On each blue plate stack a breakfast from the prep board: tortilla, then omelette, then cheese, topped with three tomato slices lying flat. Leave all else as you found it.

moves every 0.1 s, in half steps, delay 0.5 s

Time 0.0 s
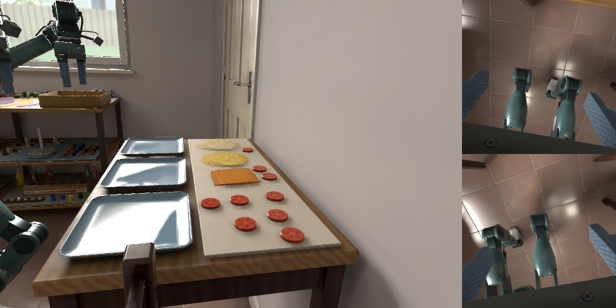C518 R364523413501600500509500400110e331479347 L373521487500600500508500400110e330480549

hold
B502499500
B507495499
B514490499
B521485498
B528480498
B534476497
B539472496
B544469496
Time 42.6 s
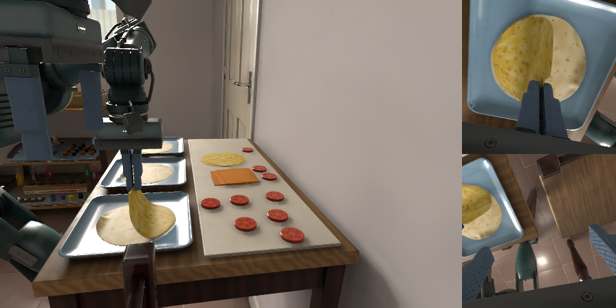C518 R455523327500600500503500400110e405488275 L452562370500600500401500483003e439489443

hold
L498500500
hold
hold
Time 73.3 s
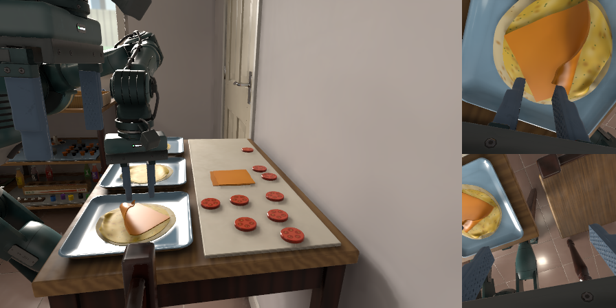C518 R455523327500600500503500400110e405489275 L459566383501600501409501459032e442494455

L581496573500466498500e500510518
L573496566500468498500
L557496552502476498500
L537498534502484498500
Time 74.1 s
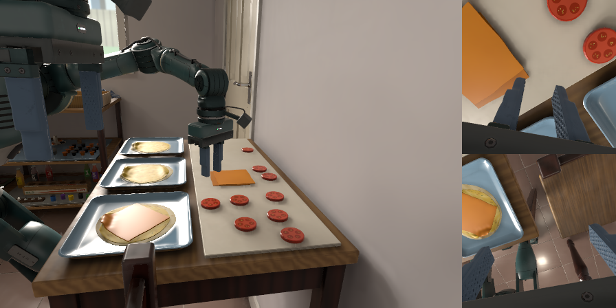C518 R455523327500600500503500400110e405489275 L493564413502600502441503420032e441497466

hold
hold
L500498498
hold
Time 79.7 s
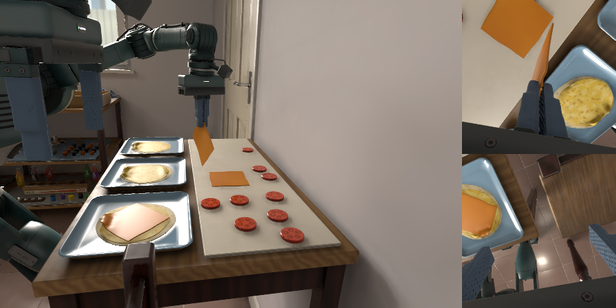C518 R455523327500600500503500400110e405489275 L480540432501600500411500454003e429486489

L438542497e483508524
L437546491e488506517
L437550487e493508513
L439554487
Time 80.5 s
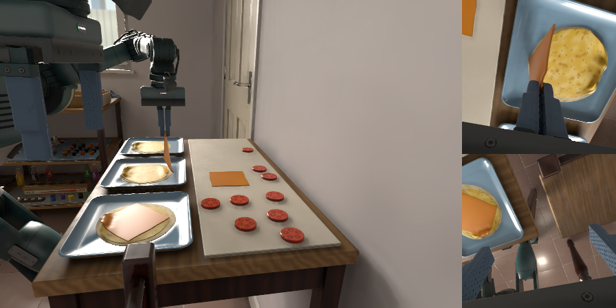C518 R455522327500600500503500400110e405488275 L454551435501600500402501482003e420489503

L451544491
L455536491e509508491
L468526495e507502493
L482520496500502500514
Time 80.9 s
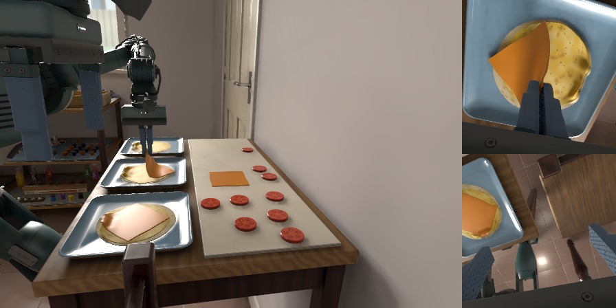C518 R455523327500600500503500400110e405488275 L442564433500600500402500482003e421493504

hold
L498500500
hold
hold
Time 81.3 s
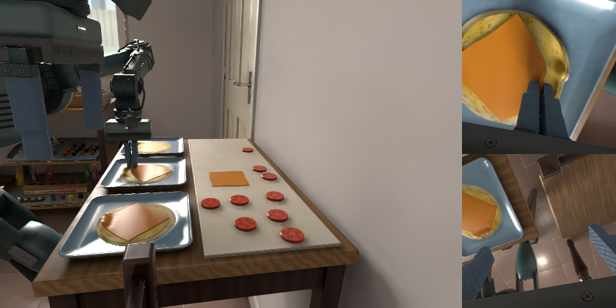C518 R455522327500600500503500400110e405488275 L432572431500600500402500482004e423496504

hold
L504484498500498500500
L512470497500494500515
L541468490500486500500
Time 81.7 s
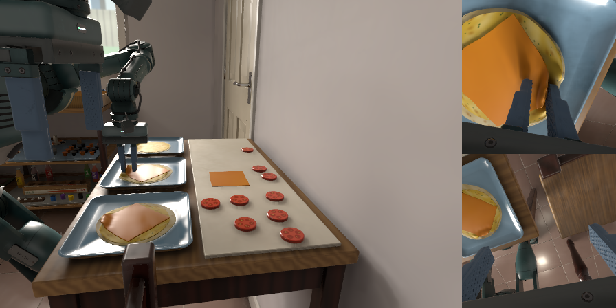C518 R455523327500600500503500400110e405488275 L432573431500600500401500483017e423496503

L572476482502476500500
L595486476502468500500e529490459
L605494473502462498500e533494451
L609496473500460498500e536500448
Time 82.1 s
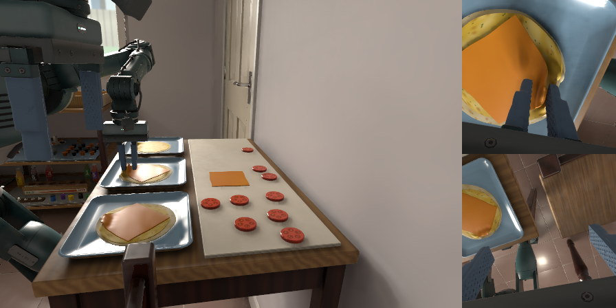C518 R455523327500600500503500400110e405488275 L433570431500600500402500481018e423495503

L610496471500462498500
L612496472500462496500
L612496472502462496500
L609498473502462498500e534512425
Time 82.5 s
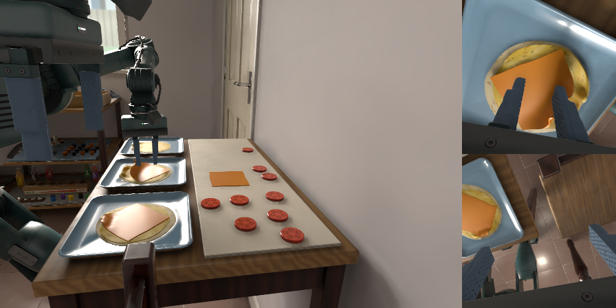C518 R455523327500600500503500400110e405489275 L451566426500600501408501460032e428493496

L601498475500464498500
L578498482500472496500
L552498487500482496500
L527500495
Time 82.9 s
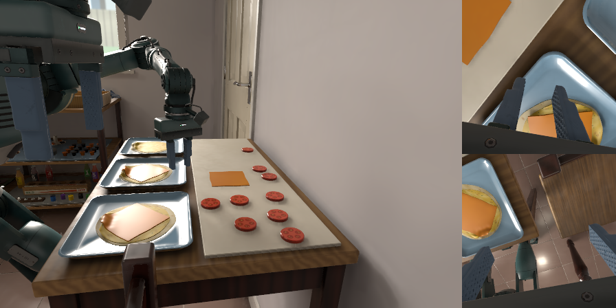C518 R455523327500600500503500400110e405488275 L478565419501600502425502433032e436495483

hold
L500500500
L498500500500498500500
L500500500
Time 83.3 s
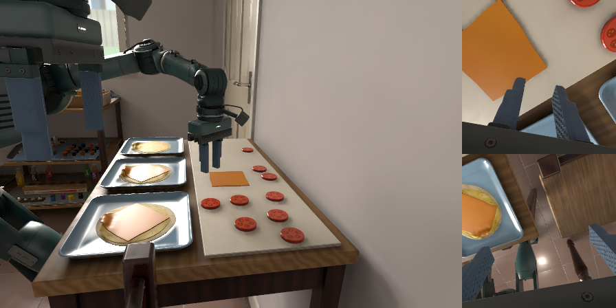C518 R455523327500600500503500400110e405489275 L491565415502600503438503422032e441498470

L500500500500500500500
L500502500
L500512500
L500524500
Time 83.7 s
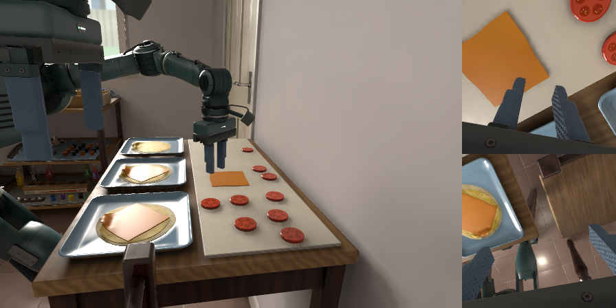C518 R455523327500600500503500400110e405488275 L492565415502600503439503421032e441498469

L500538500
L498548500e504516496
L498540500
L500524500
L500510500
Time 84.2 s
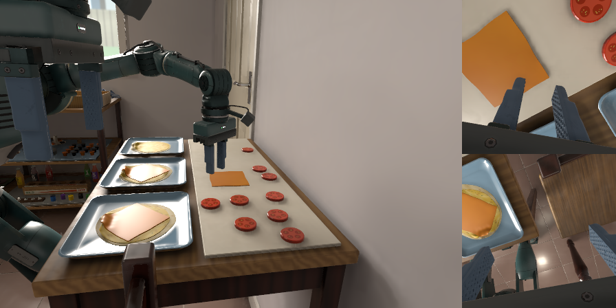C518 R455523327500600500503500400110e405489275 L492567415502600503439503421032e441500470

L500504500
hold
hold
L504504504500500500484
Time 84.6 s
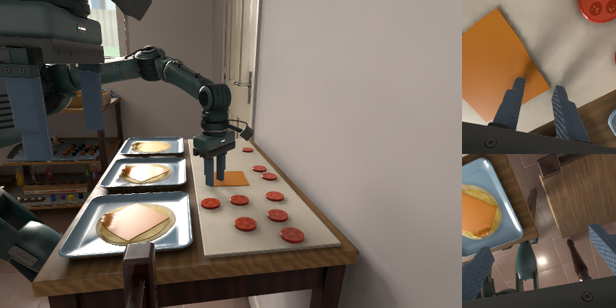C518 R455523327500600500503500400110e405489275 L492574415502600503439503421032e442503469

L505504507500500500468
L505506507
L504506504
L502506502
L500506502
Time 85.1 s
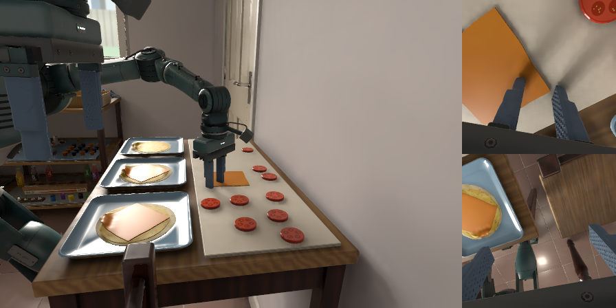C518 R455523327500600500503500400110e405489275 L492575415503600503439504421031e442503469

hold
L500504502
L502492502
L504476504
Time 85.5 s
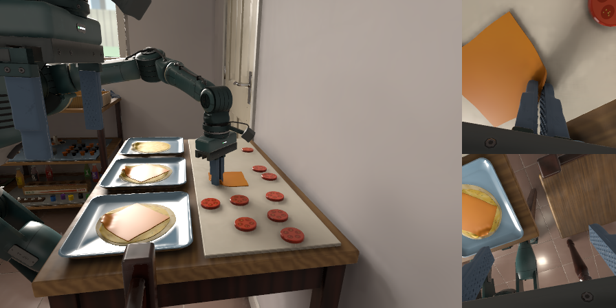C518 R455522327500600500503500400110e405489275 L494575417503600503439504421003e442503469

L507448511498500502500
L510426515496500504500
L512412517496500504500
L511406513e490460497
L505406507498500502500e489454491
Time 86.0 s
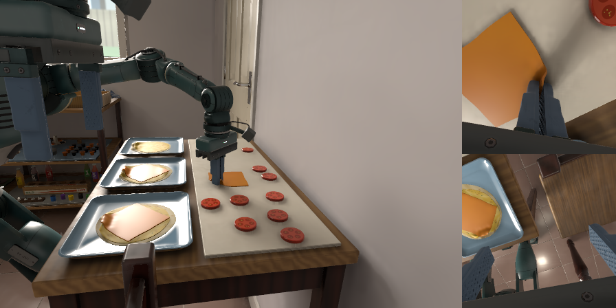C518 R455523327500600500503500400110e405489275 L494574417503600503439504421003e442502470

L502414502
L500438500
L500462500
L500482500
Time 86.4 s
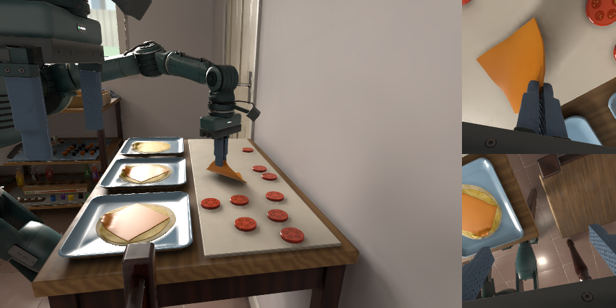C518 R455523327500600500503500400110e405489275 L497555420501600500439501421003e440496471

L500494500
hold
hold
hold
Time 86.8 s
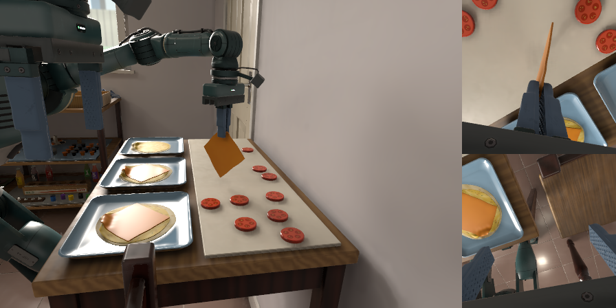C518 R455523327500600500503500400110e405489275 L497542421500600500439500421003e438490470

hold
L502502500
hold
hold
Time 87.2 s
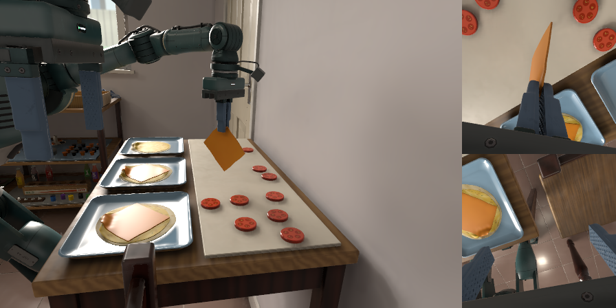C518 R455523327500600500503500400110e405489275 L497540421500600500439500421003e438489469

hold
hold
hold
hold
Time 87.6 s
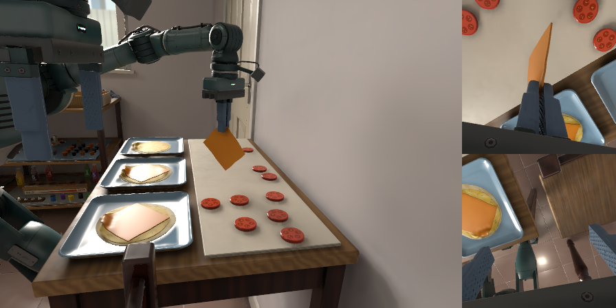C518 R455523327500600500503500400110e405489275 L497541421500600500439500421003e438490469

L495500508500504500500
L490500519500506500500
L480498536500510500500
L472498553500514500500
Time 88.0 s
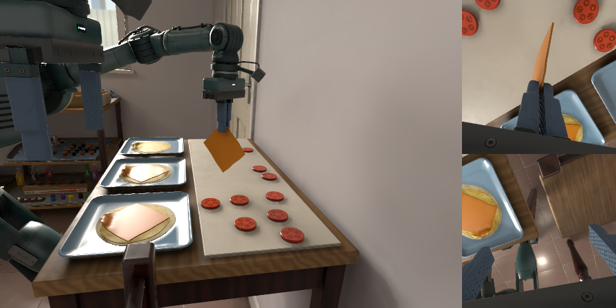C518 R455523327500600500503500400110e405489275 L497541421500600500439500421003e438490469

L462498572500518500500e467492579
L454500588500522502500e456494590
L448500595500526502500e450502593
L447500599500528502500e442508590
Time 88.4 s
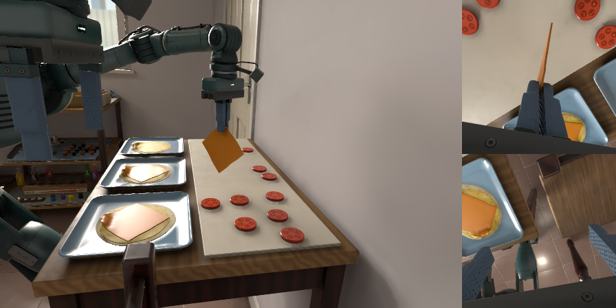C518 R455523327500600500503500400110e405489275 L495541425500600500436500423003e437489474

L447498599500528500500e439512586
L447498599500526500500e435514580
L447498599500526500500e432518573
L447500599500526502500e429522567
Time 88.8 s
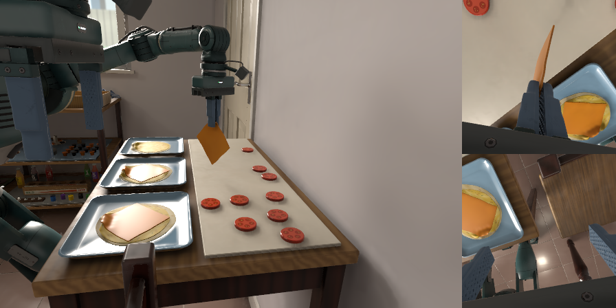C518 R455523327500600500503500400110e405488275 L486541442500600500425500434003e428489493

L447500599500528502500e427526561
L447500599500528502500e426528554
L447500599502526500500
L447502597502526500500
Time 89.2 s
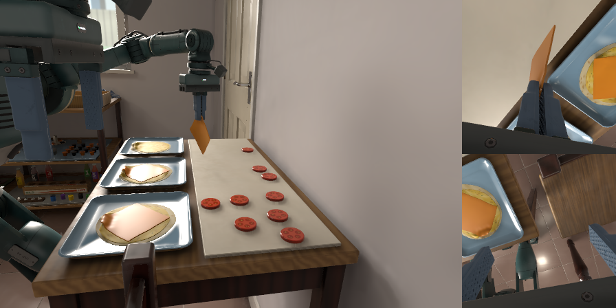C518 R455522327500600500503500400110e405489275 L476540461501600500414500448003e414492510

L451504585500524500500
L452510569500520500500
L455520541502512500500
L454530515502506502500
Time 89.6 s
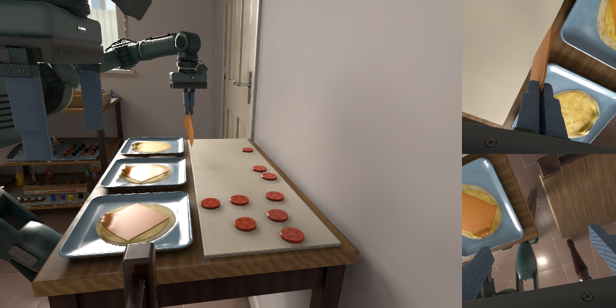C518 R455523327500600500503500400110e405489275 L465540482500600499406500466003e398498522

L448538496
L441544490
L439550487
L439554487
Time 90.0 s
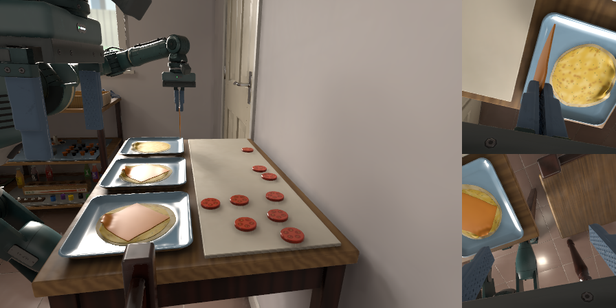C518 R455523327500600500503500400110e405489275 L455542499501600499402500481003e385506529

L443558490
L447562490
L449560491
L451554489
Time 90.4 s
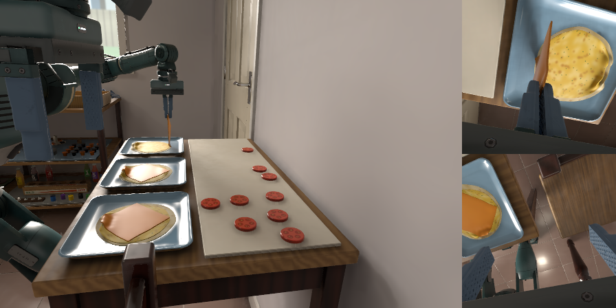C518 R455523327500600500503500400110e405489275 L443550499500600500402500483003e375513531

L453544491e452530493
L457534491e454532493
L468526495
L480520496500502500514
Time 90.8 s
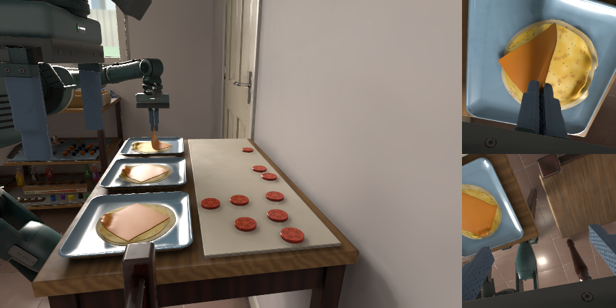C518 R455523327500600500503500400110e405489275 L431563497500600500402500483003e363520531

hold
L498500500
hold
hold
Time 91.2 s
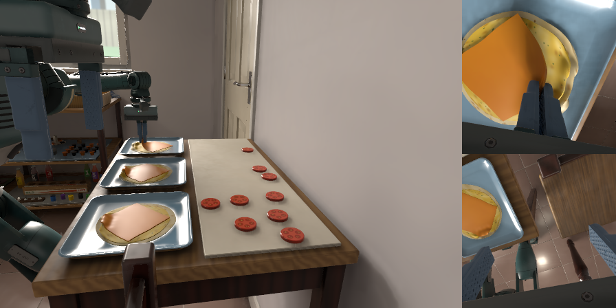C518 R455523327500600500503500400110e405489275 L422572495500600500402500483003e354525530

hold
hold
hold
L500482500
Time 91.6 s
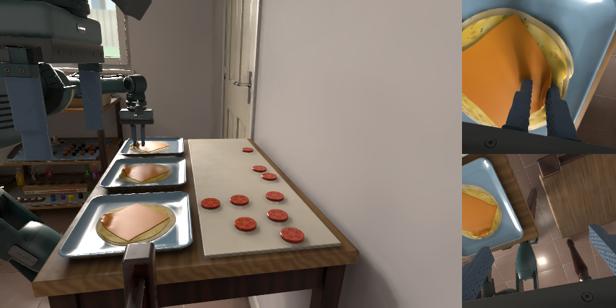C518 R455523327500600500503500400110e405489275 L420573495500600500401500483017e353526530

L500464500
L500456500
L500460500
L500476500
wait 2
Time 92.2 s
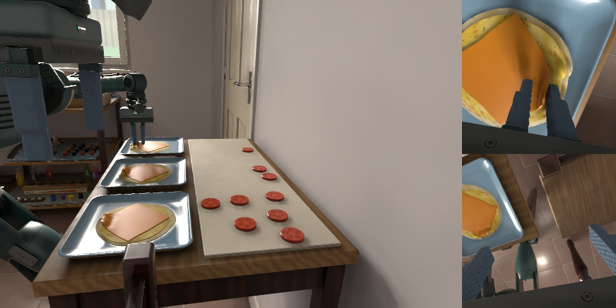C518 R455523327500600500503500400110e405489275 L420570495500600500401500483017e353526530

hold
B504500505
B516500519
B530501536
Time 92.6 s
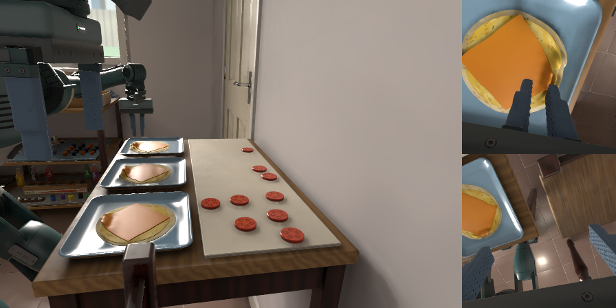C518 R455523327500600500503500400110e405489275 L420564495500600500401500483017e354525530

B538501546
B535501542
B522500526
hold
hold
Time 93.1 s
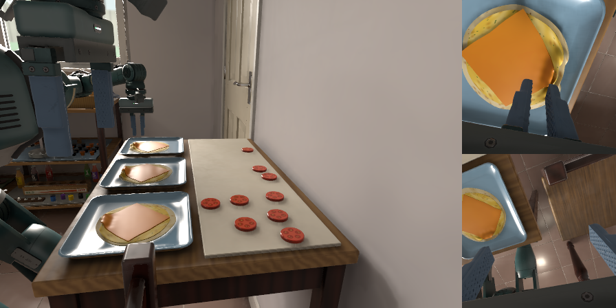C518 R465522332500600500509500400110e417489278 L421564499500600500402500478017e354525530

hold
hold
hold
hold
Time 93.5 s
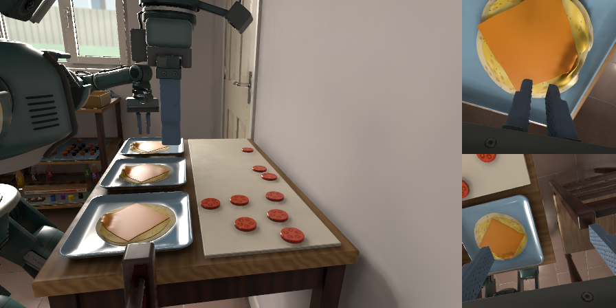C518 R481523342499600500517500401110e438489285 L423564505500600500405500470017e353525530

R510508503500500500482
R523520509500500500463
R544538517
R560552522500500500460
R570562526500500500464
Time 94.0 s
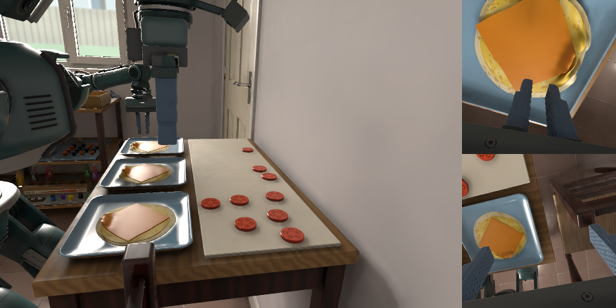C518 R480523342500600500517500401110e436489284 L422564504500600500404500470017e352525530

R573564528
R575566528e546508543
R575566528e545510547
R575566528e545516549
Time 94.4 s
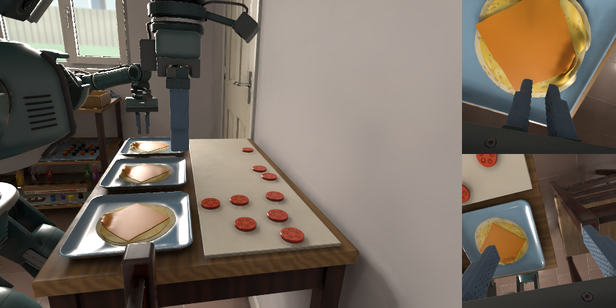C518 R488530345499600500517500401082e442490288 L422564504500600500404500470017e352525530

R575566528e545520553
R577564528
R575564528
R573562528
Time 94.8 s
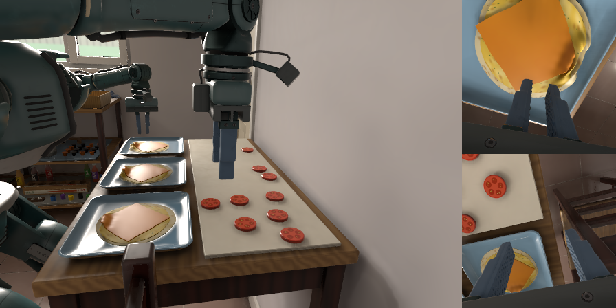C518 R502542350499600500517500401055e452492297 L422564504500600500404500470017e352525530

R568558525
R552544520
R533528512
R515512506
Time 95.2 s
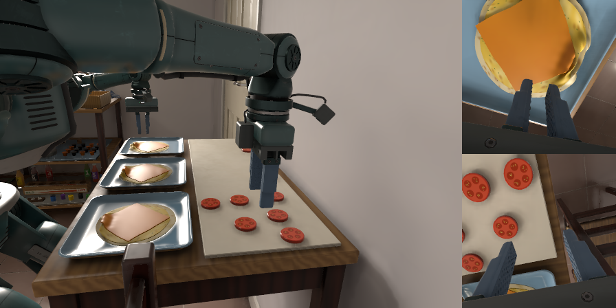C518 R518556356499600500517500401055e462497310 L422564504500600500404500470017e352525530

hold
R502498500502500498500
hold
R500502500
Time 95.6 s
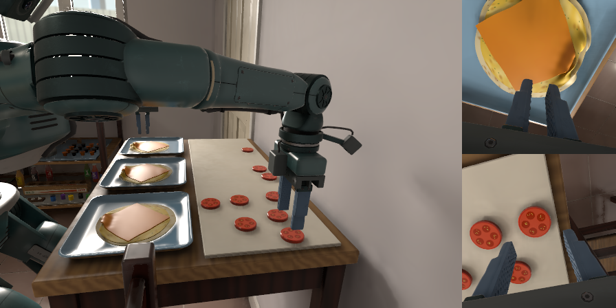C518 R530567360499600499517500401055e468504321 L422564504500600500404500470017e352525530

R498516502
R498532502
R498540500498502500500
R498536500
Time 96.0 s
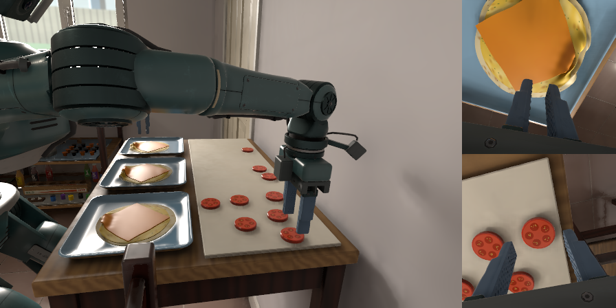C518 R531568360500600500517500401055e468504321 L422564504500600500404500470017e352525530

R498520500
hold
hold
hold
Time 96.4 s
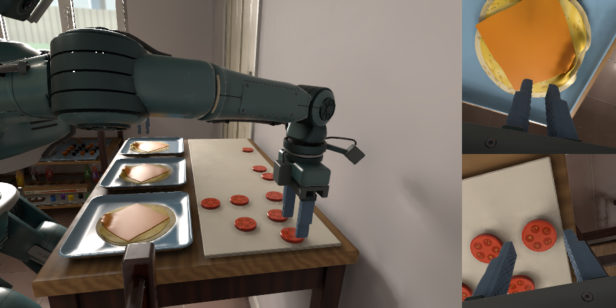C518 R531572361500600500517500401055e468507321 L422564504500600500404500470017e352525530

hold
R500498500502500500486
hold
hold
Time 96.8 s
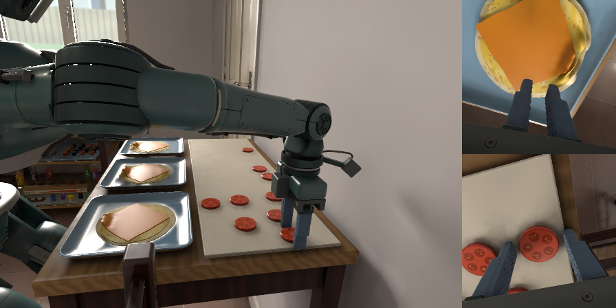C518 R531576361500600500516500401055e468508321 L422564504500600500404500470017e352525530

hold
R500498500
R500482500
R500466500
R500458500
R500460500
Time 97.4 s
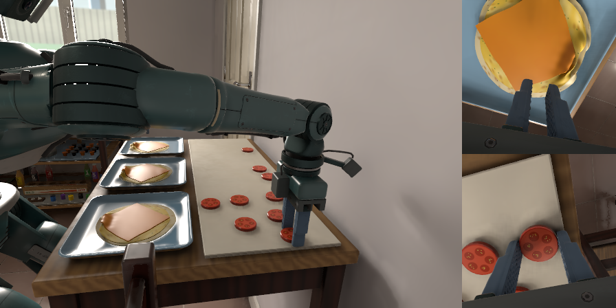C518 R531576361500600501516501401042e468508321 L422564504500600500404500470017e352525530

R500474500
hold
hold
hold
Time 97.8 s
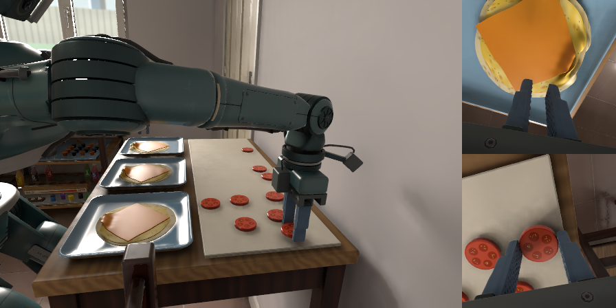C518 R531571361500600500516500401042e468505320 L422564504500600500404500470017e352525530

R484500500 L514500499500494500519
R464500502 L534502498500486500538
R434500501e475474449 L563502495500474500500
R407500502498500500500e467474436 L585502491500462500500
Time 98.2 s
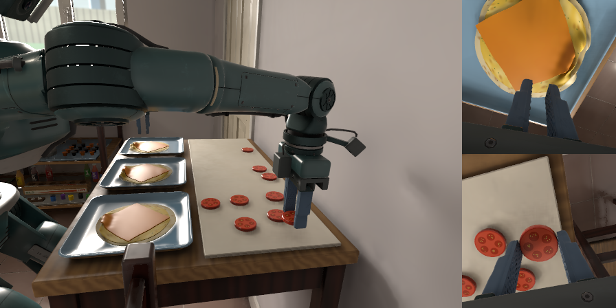C518 R531567361500600501516501401042e468504320 L422564504500600500404500470017e352525530

R391498502e463480434 L600502491500456500500
R387498502e462486438 L606504489500454500500
R387498502e464488446 L608504491500454500500
R387498502e465492452 L608504491500454498500
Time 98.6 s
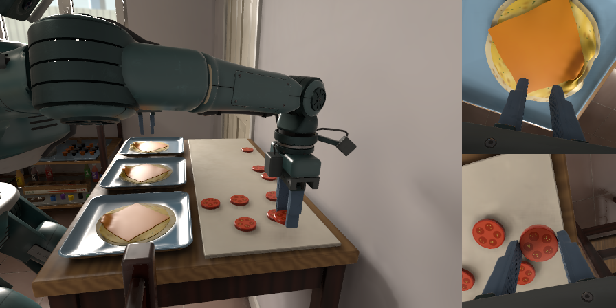C518 R523567361500600500516500401042e465501314 L429565504500600500408500461035e360521532

R387498502e466496456 L608504491500454498500
R387498502e470494465 L608502491500454498500
R387498502 L608502489500454500500
R387498502 L608504491502456500500
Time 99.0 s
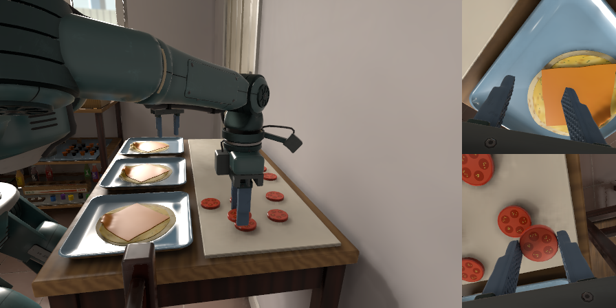C518 R500566362501600500516500401042e457498301 L451565501499600500426499433055e383510533

R389498502 L608504491502456498500
R397498503e485492488 L608502491500454498500e590494445
R421500504 L608502491500454498500e589500437
R447500502 L608504491500454498500e590508427
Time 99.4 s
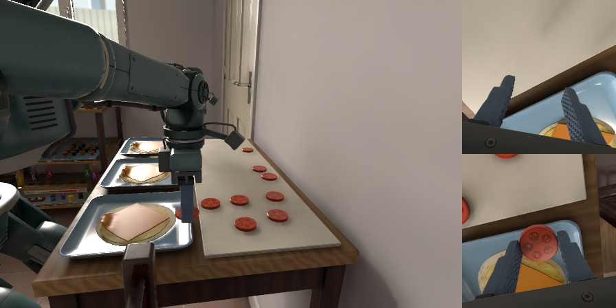C518 R476566363501600500516500401042e450497293 L474566499499600500452499412055e404504527

R474500501 L601504493500456498500e587516421
L595502494500460500500e582522408
L573502496500470500500
L551502497502480498500
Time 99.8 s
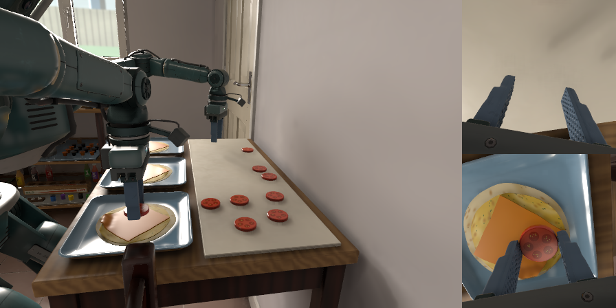C518 R454565363501600500516500401042e447496290 L499567496499600500487500401055e424503515

R500500500 L526500501502488498500
hold
hold
hold
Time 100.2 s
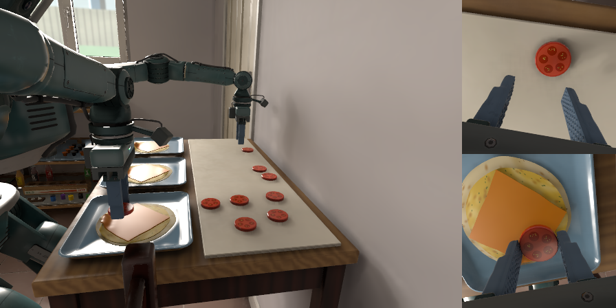C518 R452565363500600501516501401042e446495290 L517567494499600500513500401055e441508497

hold
hold
R504508504
R505518509
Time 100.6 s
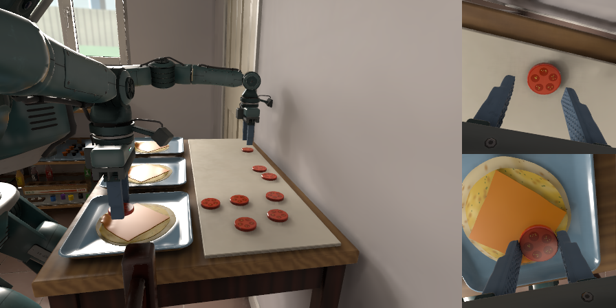C518 R452565363500600501516501401042e446496290 L519567494500600500517500401055e444509492

R505530507
R504538502
R500534500
R500522500498500500509
R500510500
